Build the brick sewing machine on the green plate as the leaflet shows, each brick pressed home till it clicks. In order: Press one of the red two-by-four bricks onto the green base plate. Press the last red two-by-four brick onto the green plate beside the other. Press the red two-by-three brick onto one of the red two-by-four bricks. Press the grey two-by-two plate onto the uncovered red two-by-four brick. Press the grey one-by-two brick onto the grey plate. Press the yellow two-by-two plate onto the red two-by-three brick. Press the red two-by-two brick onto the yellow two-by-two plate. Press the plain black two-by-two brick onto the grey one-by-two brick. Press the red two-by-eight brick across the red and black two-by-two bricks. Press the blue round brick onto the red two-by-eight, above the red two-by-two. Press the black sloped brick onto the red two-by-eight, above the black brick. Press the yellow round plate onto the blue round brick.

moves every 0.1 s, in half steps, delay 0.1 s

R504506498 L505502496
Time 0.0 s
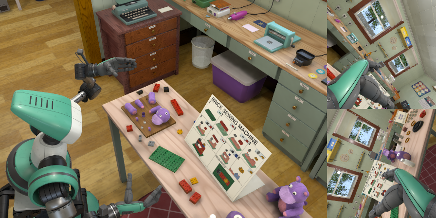C544 R478737409534487593592527470096t515488623i521606624m504606625r487607622l472604602e414820372 L453698531577487438438503422096t515512623i521394624m504394625r487393622l472396602e395774586

L504500498m500502500
Li498500500m500519499r500511501l500502501
Li496500500m500544485r500542494l502524507
R503502497 Li495500500m501554462r502563467l506554496
Lm502539457r503549448l507560468
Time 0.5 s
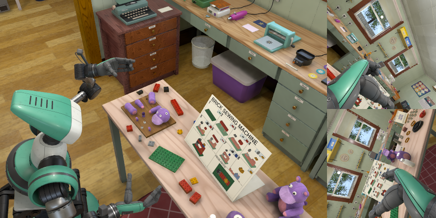C544 R477737409534487593592527470096t515488623i521606624m504606625r487607622l472604602e413820372 L452697531577486438438502422091t515512623i519394624m504418622r487412622l472403606e394774586

Li498500500m502516471r502521458l505536455
Lm501504488l501510466
Lm500501494
Lm500500495r500500498l500498495
R503498497 L503496497r500500498l500499497
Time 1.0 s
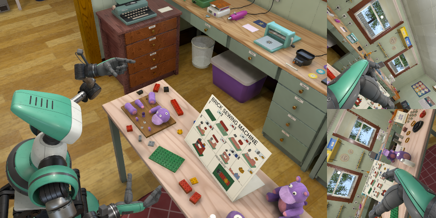C544 R477737409534487593592527470096t515488623i521606624m504606625r487607622l472604602e414820372 L453697531577486438438502422072t515512623i515394624m506457576r490461570l478462562e395774586

R501486497e500474494 L500484496500500500500r500500498l501500498e489504500
R498472496e494460496 L498470496r500500498e492496490
R496460495501500497500e488448497 L497458497499500498500e485486489
R498454496e491442493 L499454498e485480489
R503450497e493436490 L504448498500500500500r500499499e487472486
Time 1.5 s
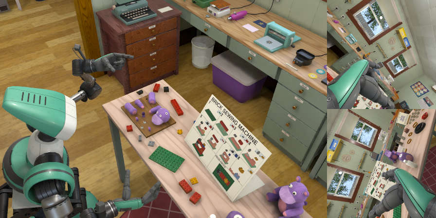C544 R476729408534486593592526471096t515488623i521606624m504606625r487607622l472604602e412814372 L451689530577486438438503422072t515512623i515394624m506456574r490461567l479461560e396771582

R504454498e494436492 L506452498e484472487
R504460498e491444495 L506460498e477476492
R503462497e490446498 L506462498e474476496
R505462496e490446496 L506462500e474476496
R506466498e488448498 L508464499e472478496
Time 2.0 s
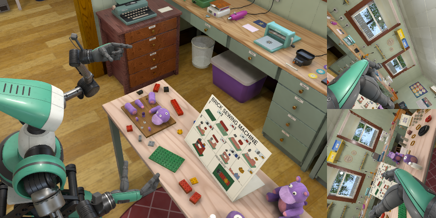C544 R476716408534486593592526471096t515488623i521606624m504606625r487607622l472604602e409800372 L451676530577486438438504422072t515512623i515394624m506456574r490460567l479461560e396761576

R506464498e490448498 L508462499e476476495
R506466498e490450498 L506464500e476476495
R506466498e490450498 L506466500e476478495
R506464498e492450497 L508464499e478476494
R506464498e492448497 L508464499e480476493
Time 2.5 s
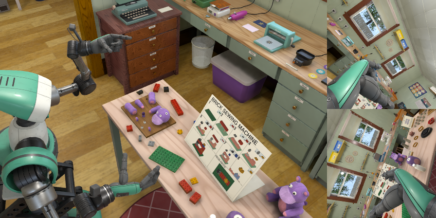C544 R476705408534486593592526471096t515488623i521606624m504606625r487607622l472604602e406788372 L451666531577486438438504422072t515512623i515394624m506456574r490460567l479461560e394753571

R506466498e492450497 L510466498e483478490
R508468499e492450497 L510466498e485478489
R508470499499500503500e493454499 L511470500499498503500e484480487
R508480499e489460505 L511478500e481488486
R506492498e490474502 L511492500e486502487
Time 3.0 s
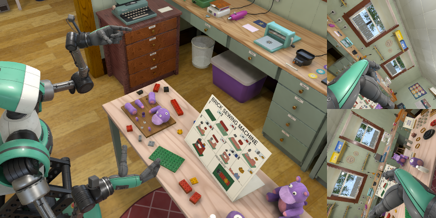C544 R477695409534486593592527471096t515488623i521606624m504606625r487607622l472604602e404776373 L452656531578486438438503421072t515512623i515394624m506456574r490460567l479461560e393745565

R506502498 Le492512492
hold
hold
hold
hold
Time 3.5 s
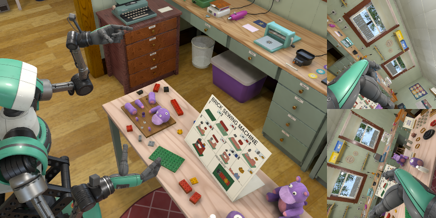C544 R478695409534487593592527471096t515488623i521606624m504606625r487607622l472604602e402773373 L453656531578487439438503421072t515512623i515394624m506456574r490460567l479461560e393745561

R503500497 B501500501
B505499504
B511498508
B517497513
B523496517
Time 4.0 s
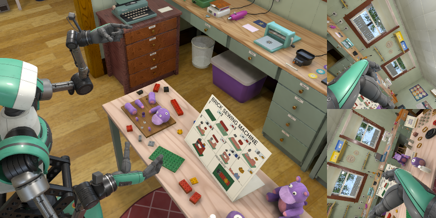C544 R480694412532486594592527472096t515488623i521606624m504606625r487607622l472604602e405773374 L453655533579486440440503420072t515512623i515394624m506456574r490460567l479461560e394745561

B528495520
B532494523
B535494527
B539494530
B541493531
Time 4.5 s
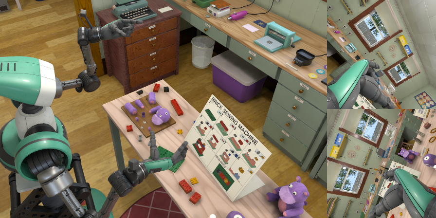C544 R500695424525486596594527479096t515488623i521606624m504606625r487607622l472604602e428773382 L464655543583486446446503416072t515512623i515394624m506456574r490460567l479461560e402745567

B542493531
B542493531
B542493531
B540493530
B537493528
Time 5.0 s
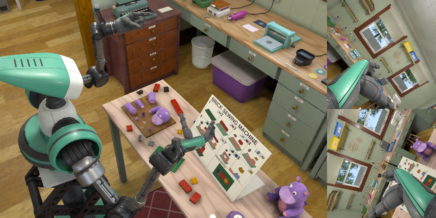C544 R528695449512486598596527492096t515488623i521606624m504606625r487607622l472604602e459773396 L477656562589486457457503410072t515512623i515394624m506456574r490460567l479461560e412745577

B533494525
B529495521
B524496517
B518497514
B512498510
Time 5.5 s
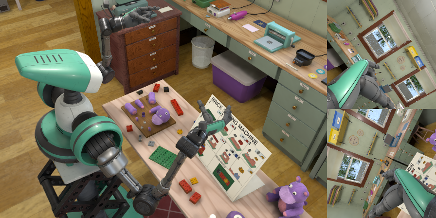C544 R545695467504487599596527499096t515488623i521606624m504606625r487607622l472604602e482773409 L485656576592486464465503407072t515512623i515394624m506456574r490460567l479461560e419745585

B506499505
hold
hold
R503504497 L503514501503504503500t500496501i500503501
L507528510506508508500t500491502i500509502
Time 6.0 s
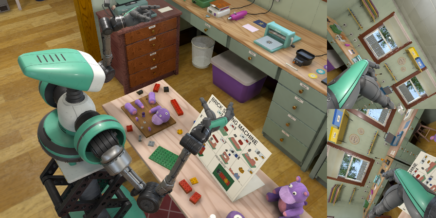C544 R547695469503486599596527501096t515488623i521606624m504606625r487607622l472604602e486773412 L485656577593486465465503406072t515512623i515395624m506456574r490460567l479461560e420745587

L507544521508512514500t500489501i500511501
L507554527510516518500t500487500i500512500
L506564530511520521500t500490500i500511500
R504502498 L506570534512522523500t500489500i500512500
L505576537515522524500t500488500i500513500
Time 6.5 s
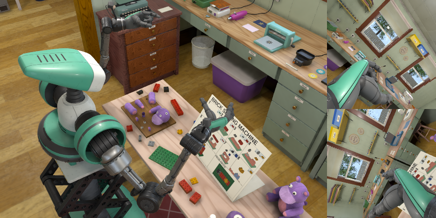C544 R547695469503486599596527501096t515488623i521606624m504606625r487607622l472604602e486773412 L485670583588504452452505412045t515495625i515413625m506456574r490460567l479461560e413751589

L505576537515522524500t500494500i500501500
L507576536515522524500t500490499i500510499m500500499r500500498l500500499
L508578536516524523500t500501500i500503500m500500501r500500499l500499500
L508578536520522522500t500498500m500500501
L508578534523522519500t501488498i501512498m500500499r500500499l500500499
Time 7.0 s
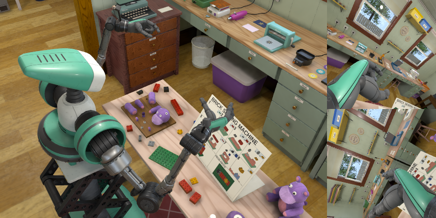C544 R547695469503486599596527501096t515488623i521606624m504606625r487607622l472604602e486773412 L485691592572529437433505426029t515484624i515425625m506456574r490460565l479461559e403755592

L508580534524522516500t500499500i500499500m500500499r500500501l500501500
L508580534526522515500t499502500i499497500r500500501
L506578534526522515500t499505501m500500501l500500501
L508578534526522515500
L508578534526522515500
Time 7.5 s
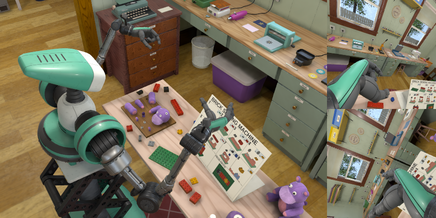C544 R547695469503486599596527501096t515488623i521606624m504606625r487607622l472604602e486773412 L484710600555551434420509441027t515482624i515425625m506456574r490460566l479461560e397757593

L508580534526522515500
L507580532525522513500
L507580532526520515500
L507580532526520515500
L507578532526522515500
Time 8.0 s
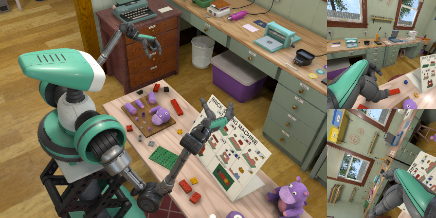C544 R547695469503486599596527501096t515488623i521606624m504606625r487607622l472604602e486773412 L484734610531574440408509463027t515483625i515424625m506456574r490460566l478461560e396755594

L507580532528522514500
L506580530527522513500
L506582530525522513500
L506580530527522513500
L506580530527522508500
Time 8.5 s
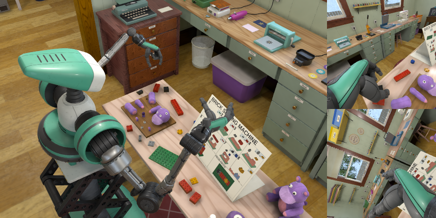C544 R547695469503486599596527501096t515488623i521606624m504606625r487607622l472604602e486773412 L484755619510589455401503485027t515483625i515424625m506456574r490460566l478461560e398753594

L505582528528522504500
L504582529529522501500
L502582530530522500500
L502582530530522498500
L504580529528522499500
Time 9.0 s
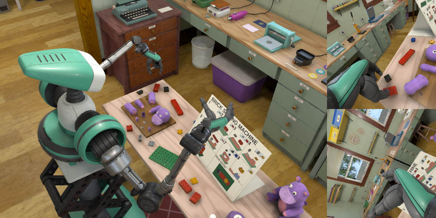C544 R547695469503486599596527501096t515488623i521606624m504606625r487607622l472604602e486773412 L483777628501598479400502506027t515483625i515424625m506456574r490460566l478461560e399754593

L503578527526522500500
L503574523523520499500
L503566516517514499500
L504554509511508500500
L504532505
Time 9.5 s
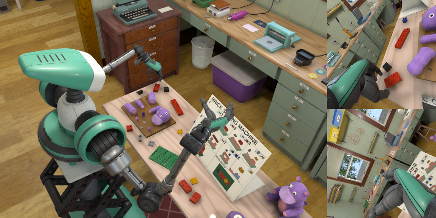C544 R547695469503486599596527501096t515488623i521606624m504606625r487607622l472604602e486773412 L483795634500600499403500524027t515483625i515424625m506456574r490460566l478461560e399757592

hold
hold
hold
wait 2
L504506500
L507506501
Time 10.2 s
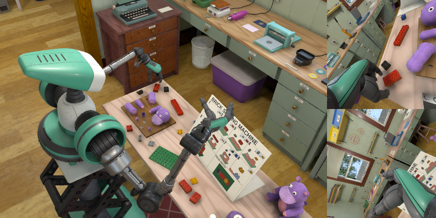C544 R547695469503486599596527501096t515488623i521606624m504606625r487607622l472604602e486773412 L483797635500600500403500524027t515483625i515424625m506456574r490460566l478461560e399758591

hold
hold
hold
L506514493
L505524487
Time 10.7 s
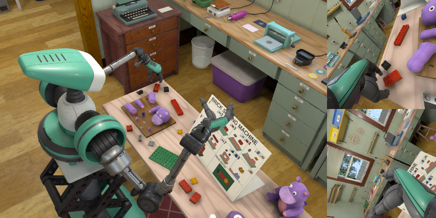C544 R547695469503486599596527501096t515488623i521606624m504606625r487607622l472604602e486773412 L483798635500600500403500524027t515483625i515424625m506456574r490460566l478461560e400758591

L507530482
L509530479
L507528482
L505522487502502499500
L504514494
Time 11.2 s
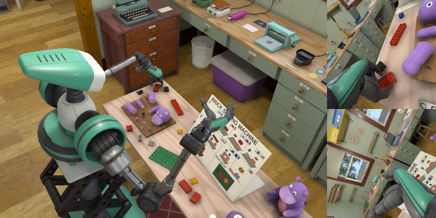C544 R547695469503486599596527501096t515488623i521606624m504606625r487607622l472604602e486773412 L484804631500600500403500524027t515483625i515424625m506456574r490460566l478461560e399762589

hold
L504504500
hold
Lt500495500i500502501
L504502498499498503500t500493500i500504501
Lt500493500i500505500
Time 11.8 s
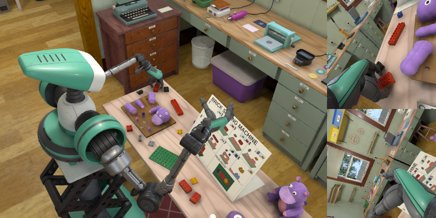C544 R547695469503486599596527501096t515488623i521606624m504606625r487607622l472604602e486773412 L485805630500600501403500525025t515480625i515425626m506456574r490460566l478461560e398762589

L504502500t500495500i500507500
Lt500495500i500507500
Lt500495500i500507500
Lt500491498i501510498m500500499r500500499l501500499
Lt502475491i504525491m500500497r500500497l501500497
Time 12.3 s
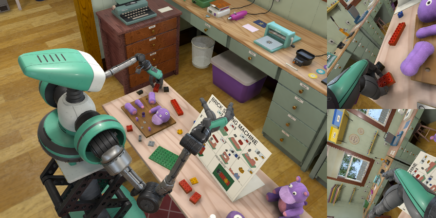C544 R547695469503486599596527501096t515488623i521606624m504606625r487607622l472604602e486773412 L485805630500600500403499524016t515474625i515431626m506456574r490460566l478461560e398762589

Lt505461482i507539481
Lt506457479i508541478m500500497r500500497l501500497
Lt505456478i508542477m500500497r500500497l501500497
Lm500500497r500500497
Lt505458479i508543477m500500497r500500497l500500498
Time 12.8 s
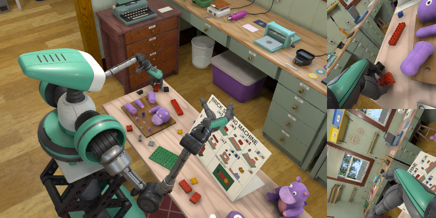C544 R547695469503486599596527501096t515488623i521606624m504606625r487607622l472604602e486773412 L485805630500600500403499524012t515471624i515432626m506456570r490460562l479461555e398762589

Lm500500497r500500497l500500498
hold
L504502500m500500497r500499498l500499498
L504490500
L504478498
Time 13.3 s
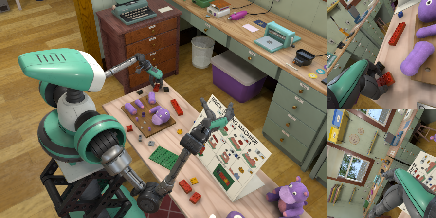C544 R547695469503486599596527501096t515488623i521606624m504606625r487607622l472604602e486773412 L485805630499600500403499524012t515471624i515431626m506456565r490460558l479460552e399762589

L504462500t506459480m500499498r499499499l500499499
L504454500
L504450500498500501500
L504454500r500498499l500499499
L503462501
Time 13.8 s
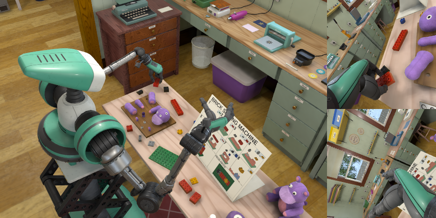C544 R547695469503486599596527501096t515488623i521606624m504606625r487607622l472604602e486773412 L485793630500600500403500524013t515471624i515431626m506455563r490459557l478459551e399759591

L502474499
L504486500
hold
hold
hold
hold
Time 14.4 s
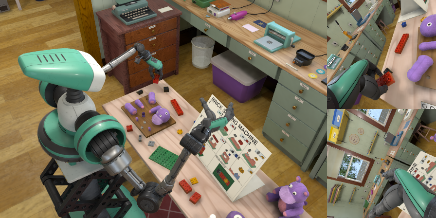C544 R547695469503486599596527501096t515488623i521606624m504606625r487607622l472604602e486773412 L485787630499600500403499524013t515471624i515431626m506455563r490457556l478458550e399757592

hold
R504496498 L504498500
R503482497e501478497 L504482500e478486500
R503466497502500499500e497460497 L504464500e482468494
R500452496e498446496 L502450499502500499500e484456492
R503454497e500446496 L501454497e484458494
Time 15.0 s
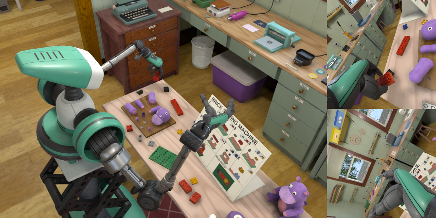C544 R547689469503486599596527501096t515488623i521606624m504606625r487607622l472604602e486769412 L485781630500600500403500524013t515471624i515431626m506455563r490457556l478458550e400753591

R506458500e500448496 L504460500e484458494
R509466501498500501500e498452496 L505468502e485458495
R510474502e493458499 L504474500e484462494
R509486501e487468501 L504488500498500501500e484470494
R506498500 Le484488498
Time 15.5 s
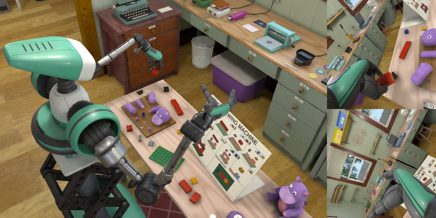C544 R547678469503486599596527501096t515488623i521606624m504606625r487607622l472604602e485757412 L485770630500600500403500524013t515471624i515431626m506455563r490457556l478458550e402741588

hold
hold
hold
hold
B500498500
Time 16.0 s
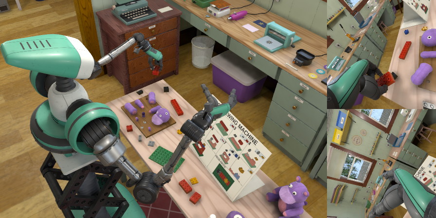C544 R547678469503486599596527501096t515488623i521606624m504606625r487607622l472604602e484755412 L485771630500600500403500524013t515471624i515431626m506455563r490457556l478458550e402739587

R506502498 B497492500
B492483500
B488474500
B485467499
L505498491 B482461499
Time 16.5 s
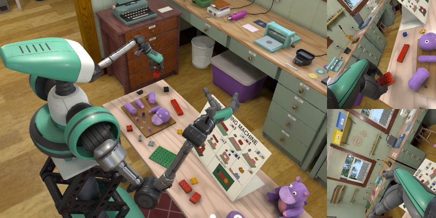C544 R548678461503487599596527501096t515488623i521606624m504606625r487607622l472604602e485755405 L486771622500600500403500524013t515471624i515431626m506455563r490457556l478458550e404738580

B480457499
B480456499
B481458499
B482461499
B485463495
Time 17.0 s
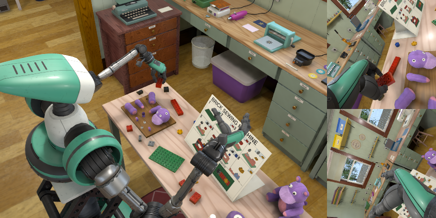C544 R553678434503486599596527501096t515488623i521606624m504606625r487607622l472604602e489755382 L490769595499600501403499524013t515471624i515431626m506455563r490457556l478458550e407738556

B489470497
L511524530 B493482500
L509520531 B497494502
L506510524
L504504516
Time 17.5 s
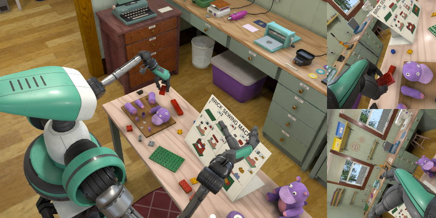C544 R556679424504487599596527500096t515488623i521606624m504606625r487607622l472604602e493755367 L495771584499600500403499525013t515471624i515431626m506455563r490457556l478458550e413737542

hold
R508502494501500502500 L512502503
L514504507500498500500
hold
hold
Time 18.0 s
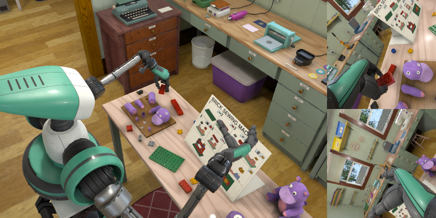C544 R555678424504487599596527500096t515488623i521606624m504606625r487607622l472604602e493754368 L494771585499600500403499524013t515471624i515431626m506455563r490457556l478458550e414736543

R502500504
hold
R505504502500500500500 L509504507
L515504500500494500500
R503502503 L522504491500488500500
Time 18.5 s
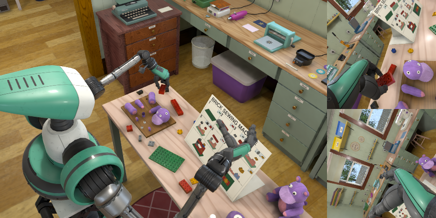C544 R555679424504487599596527500096t515488623i521606624m504606625r487607622l472604602e493755368 L494771585499600500403499523013t515471624i515431626m506455563r490457556l478458550e413736543

L530504479499482498500t507460480
L538504467499476498500
L544504455500468500500
L547504446500464500500
L535502433499462498500
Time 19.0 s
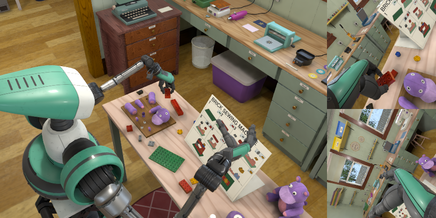C544 R555679424504487599596527500096t515488623i521606624m504606625r487607622l472604602e493755368 L502771575499600501400499502013t517471624i515432626m506455563r490457556l478458550e412742540

L519504422497462499500
L508504416497462499500
L503502410500462500500
L502500408500462500500t502460480i509544476
L502502408498462501500
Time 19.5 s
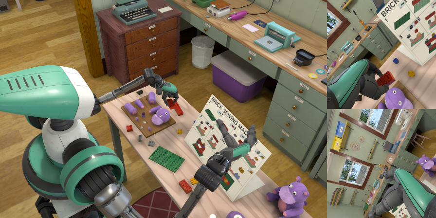C544 R555679424504487599596527500096t515488623i521606624m504606625r487607622l472604602e493755368 L505771552500600501406500467013t518471624i515432625m506455563r490457556l478458550e408753532

L502504408498462501500
L501504409500462500500
L493518407500464500500
L485534407498468501500
L478550412498472501500
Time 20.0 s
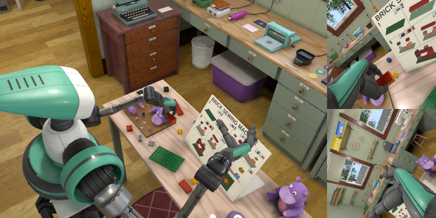C544 R555679424504487599596527500096t515488623i521606624m504606625r487607622l472604602e493755368 L503773526500600501422501437013t517471624i515432625m506455563r490457556l478458550e410761521

L474560418500474500500
L470566419500476500500
L468566420500478500500
L472564429501480502500
L478558442501484502500
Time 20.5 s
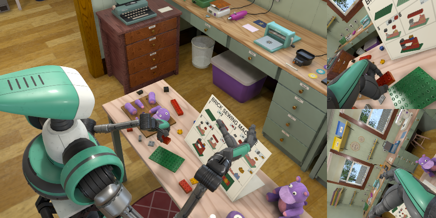C544 R555679424504487599596527500096t515488623i521606624m504606625r487607622l472604602e493755368 L495787506501600501437501422013t517471624i515432625m506455563r490457556l478458550e404770508

L487550460499488503500
L493544477499492503500e475510487
L498528490
L502514499500500500500t502460480i509545476
hold
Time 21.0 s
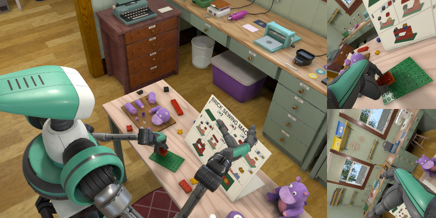C544 R555679424504487599596527500096t515488623i521606624m504606625r487607622l472604602e493755368 L491798496500600501446500416013t517471624i515432625m506455563r490457556l478458550e401773502

hold
L507510497501506502500
L510518493501512502500
L508522494
L506522500500504500500
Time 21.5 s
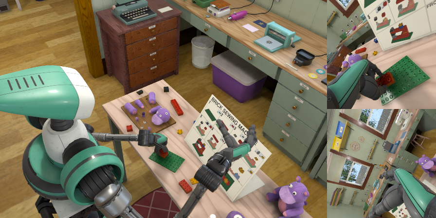C544 R555679424504487599596527500096t515488623i521606624m504606625r487607622l472604602e493755368 L491800495499600501441500419012t513471624i515431625m506455563r490457556l478458550e401773502

L504520500
L503516501
L503510501
hold
Lt507461481
hold
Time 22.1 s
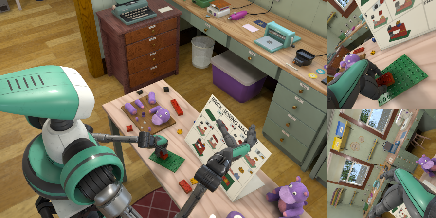C544 R555679424504487599596527500096t515488623i521606624m504606625r487607622l472604602e493755368 L492803494500600501441501419012t513470624i515431625m506455563r490457556l478458550e400773502

hold
L503500503500496500500
L505496502500492500500
L504500500500488500500
L504506500501486502500
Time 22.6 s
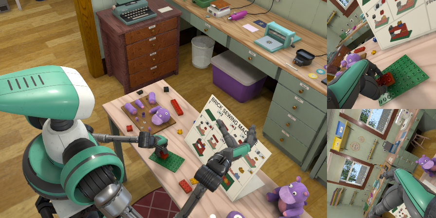C544 R555679424504487599596527500096t515488623i521606624m504606625r487607622l472604602e493755368 L492802495500600501443501418012t514471624i515431625m506455563r490457556l478458550e401773501

L504512500501490502500
L505514502
L503510501
hold
Lt508460481
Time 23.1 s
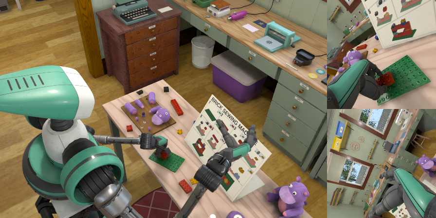C544 R555679424504487599596527500096t515488623i521606624m504606625r487607622l472604602e493755368 L492803495499600501449501414012t514471624i515431625m506455563r490457556l478458550e402773499

hold
L503510501
L503512501
L503516501
L503520501
L503524501
L503528501
L503532501
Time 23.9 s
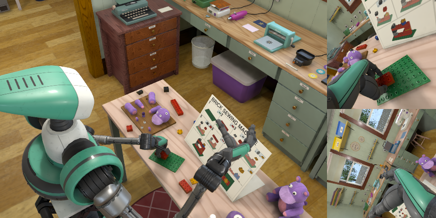C544 R555678424504487599596527500096t515488623i521606624m504606625r487607622l472604602e493755368 L492804494500600501449501414012t514471624i515431625m506455563r490457556l478458550e402773499

L501532502t506459479i508544478
L501534502
L501538502
L502540504
L502540504
